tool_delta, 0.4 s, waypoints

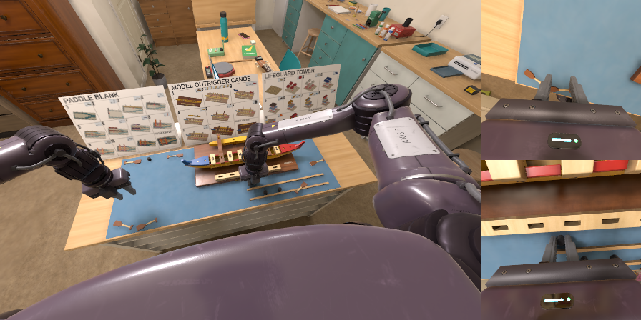R 52 655 307, 0 100 0, 98 0 21, 15. L -413 556 213, 0 100 0, 90 0 43, 34. Base. Camera 683, 0 84 54, 100 0 0

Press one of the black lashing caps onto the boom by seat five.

R505496471500500500485 L500500500 B500500500
